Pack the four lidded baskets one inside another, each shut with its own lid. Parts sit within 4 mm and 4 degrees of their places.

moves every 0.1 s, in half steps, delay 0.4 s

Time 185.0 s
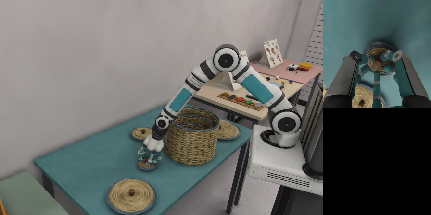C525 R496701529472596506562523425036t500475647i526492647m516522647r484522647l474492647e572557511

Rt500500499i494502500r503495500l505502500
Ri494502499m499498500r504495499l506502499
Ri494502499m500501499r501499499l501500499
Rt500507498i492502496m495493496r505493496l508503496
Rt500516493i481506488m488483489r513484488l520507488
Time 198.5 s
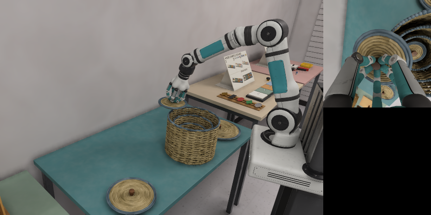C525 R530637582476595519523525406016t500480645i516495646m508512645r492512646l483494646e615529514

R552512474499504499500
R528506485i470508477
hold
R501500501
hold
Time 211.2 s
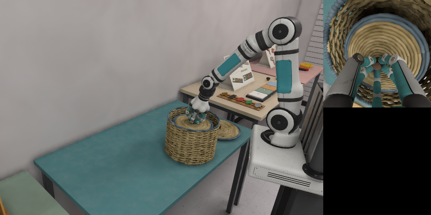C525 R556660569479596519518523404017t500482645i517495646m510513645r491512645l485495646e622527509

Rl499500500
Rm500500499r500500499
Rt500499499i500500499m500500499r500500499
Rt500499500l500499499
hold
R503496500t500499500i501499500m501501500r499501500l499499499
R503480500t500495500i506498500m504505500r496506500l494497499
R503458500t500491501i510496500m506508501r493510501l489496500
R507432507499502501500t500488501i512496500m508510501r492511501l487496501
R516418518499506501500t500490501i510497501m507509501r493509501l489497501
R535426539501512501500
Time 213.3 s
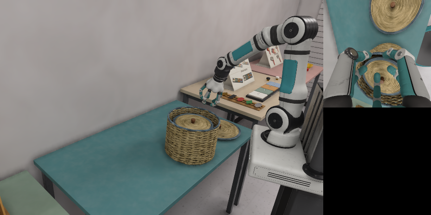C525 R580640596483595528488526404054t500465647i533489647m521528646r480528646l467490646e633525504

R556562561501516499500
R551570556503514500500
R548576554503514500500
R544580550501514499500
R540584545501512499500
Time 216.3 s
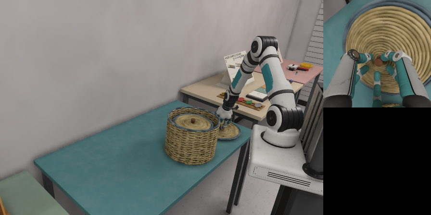C525 R613699634494594533457527414042t500472646i526492646m518525646r483523647l472491646e627554560

Rt500505500i495502500m498498501r503496500l505502500
Ri495502500m498497501r503496500l505502500
Rt500499500i500500499m498497501r503496500l505501500
Rm498497501r503496500l505501500
Ri501499499m498496500r500500499l505502499
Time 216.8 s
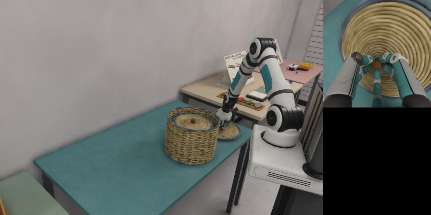C525 R612701634494594532456527414028t500479646i520494647m514519646r487518647l477493647e626556561

Rt500502500i498500500m499499500r502498499l502501499
Rt500511495i486504493m493490493r509488492l513505492
Rt500519490i475508485m486481485r515479484l524508484
Rt500520488i473509482m484479482r516477481l527509481
Rt500516491i479507486m487483486r513481485l522507485
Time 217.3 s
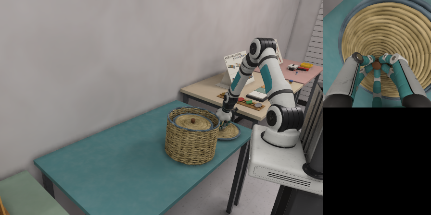C525 R612702634494594532456527414022t500478647i519494646m511514647r490514647l483494647e626556561

Ri479507487m488484488
hold
R500494497m489484488
R500470497
R501440499
R500412500t500516490i477507485m488483487r514480484l523506485
R500396497
R500392497t500518489i475508482m486481484r516478481l525507482
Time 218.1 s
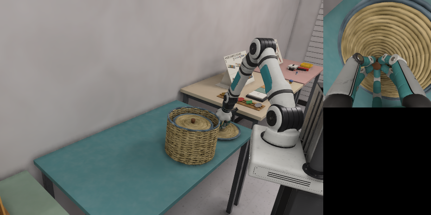C525 R612702634494594532456527414017t500481646i517495646m509513645r491512646l484495646e626556561

R501392499t500520488i472509480m485479482r517476479l528508480
R500392497t500521487i471510478m484478481r518475477l529508478
R497392494497498500500
R490394488493496499500
R481396479493496499500
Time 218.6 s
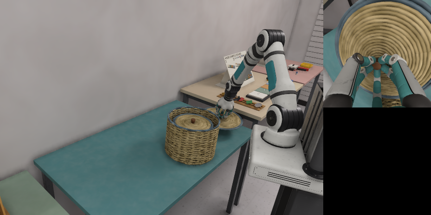C525 R612679634494594533456527414017t500482646i517495646m509513645r491512646l484495646e629543548

R468406464493492499500
R457420449494488497500
R447440437496486499500
R438456428497484500500
R434474421499480501500
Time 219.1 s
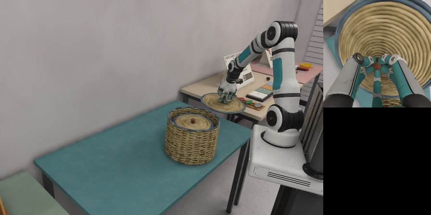C525 R610650631494595529458524412016t500482646i517495646m509513645r492512646l484495646e631532531

R432486420500478500500
R431496419500478500500
R431504419499476501500
R432510420499476501500i470510478r518474477l529507480
R432512420499476501500
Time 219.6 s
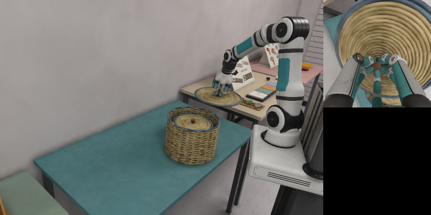C525 R595636614491596526471522407016t500482646i517495646m509513645r492512646l484495646e632527514

R431514421499474501500
R433516423499472501500
R435516423499474501500
R437512427499474501500
R447508439499478501500
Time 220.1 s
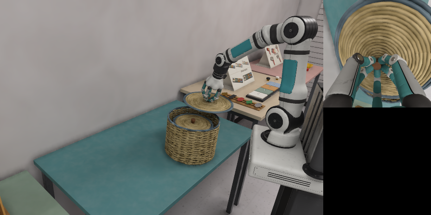C525 R576637592486596523492522403016t500482646i516495646m509513645r492512646l484495646e633525503

R460506455499484501500i470510477m485478482
R479502475
hold
R503498500500498500500
hold
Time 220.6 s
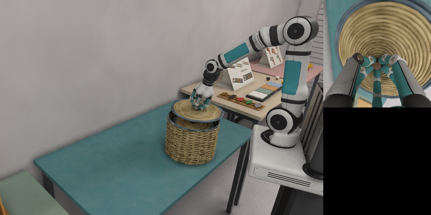C525 R559641572481596519515522404016t500482646i516495646m509513645r492512646l484495646e632525501

hold
hold
hold
R501500501
R503500503
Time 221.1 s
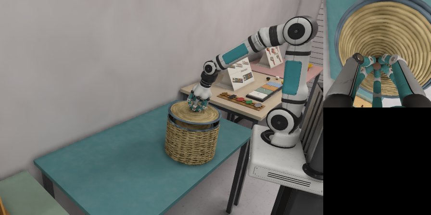C525 R556641568480596518519522404016t500482646i516495646m509513645r492512646l484495646e632525500

hold
Rm485479483r517474476
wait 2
R501514501
R501532501500502500500
R500534500
R500526500
R503516500
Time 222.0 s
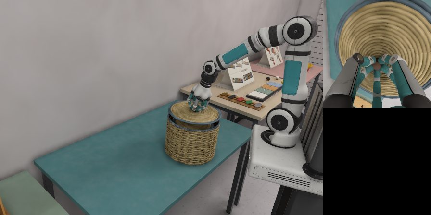C525 R556641569480596518519522404016t500482646i516495646m509513645r491512646l484495646e632525501

R503510500
R503504500
hold
hold
Rt500511494i483506490m493489493r510486490l515504491
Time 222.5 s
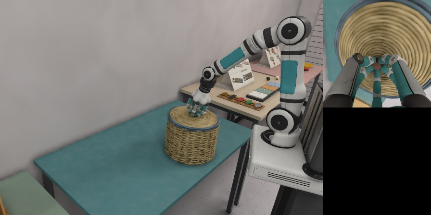C525 R556649569480596518518522404016t500482646i516495646m509513645r491512646l484495646e628525504

Rt500501500i499500500m500499500r500499500l501500500
Rt500499500i501500500m500501500r500501500l499500500
hold
Rt500500499i500500499m500500499r500500499l500500499
Rt500499499i501500499m501500499r500500499l500500499
hold
Rm501500500
R500496500t500499500i501500500m501502500r499501500l499499500
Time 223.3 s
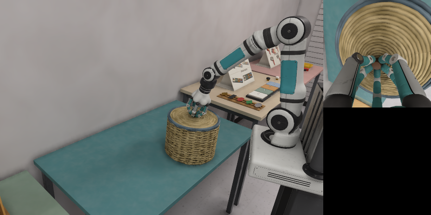C525 R556650569480596518518522404021t500479646i518494646m510514646r490514647l482495647e628525504

R501478501t500495501i505498501m504505501r495507500l493497500
R503456500t500491501i509497501m506509501r492511500l489496500
R507430496500500503500t500488501i512496501m508511502r491512501l487496501
R511410491t500487500i512496500m508511501r492511501l488496501
R515402487501500501500t500488500i512496500m508511501r493510501l488496501
R519406485501500501500t500488500i512496500m508511500r493510500l489496500
R518422487501500501500t500489500i512496500m508510500r493510500l488496500
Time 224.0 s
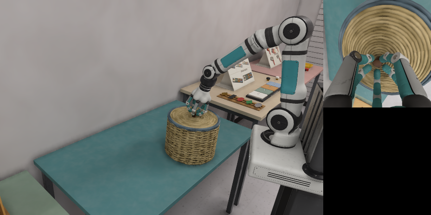C525 R556645569480596518518522404032t500474646i523493646m514519645r486519646l477492646e630525502

R512442490t500489500i512496500m507510500r493510500l488496500
R507470496t500489500i512496500m507510500r493510500l488496500
Rt500488500i512496500m507510500r493510500l489496500
Rt500488500i512496500m507510500r492510500l489496500
Rt500488500i511496500m507510500r492510500l489496500
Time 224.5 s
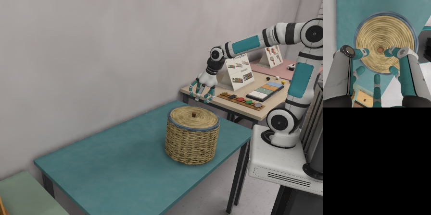C525 R560621565478595520518524405071t500455647i541487647m525535647r475534647l459487647e644525489

R500498500t500489500i511496500m507510500r493510500l488497500
Rt500489500i511496500m507510500r493510500l488497500
Rt500489500i512496500m507510500r493510500l488497500
Rt500489500i512496500m507510500r493510500l489496500
Rt500489500i511496500m507509500r493509500l489496500
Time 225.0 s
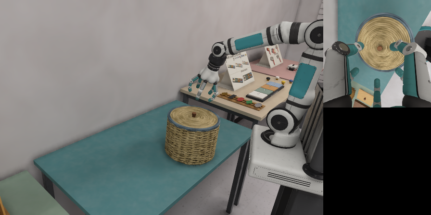C525 R561617565478596520518524405106t500437647i558481647m535549647r464549647l443481647e646525488

Rt500490500i511497500m507509500r493509500l489496500
Rt500490499i511497499m507509499r493509499l489496499
Rt500495500
Rt500497500
Rl499500500
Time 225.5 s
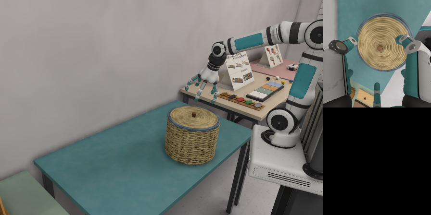C525 R561617564478596520518524405142t500420647i575476647m546564647r454564647l425476647e646525488

hold
hold
hold
hold
Ri500500501
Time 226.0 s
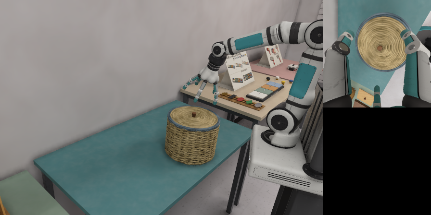C525 R561617564478596520518524405158t500410647i586472646m553573646r447573646l414472646e646525488

hold
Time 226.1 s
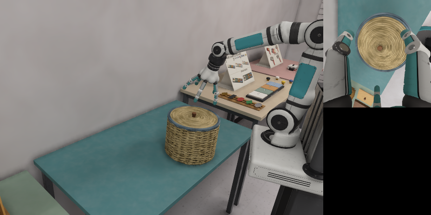C525 R561617564478596520518524405158t500410647i586472646m553573646r447573646l414472646e646525488

hold
Ri499500500
done
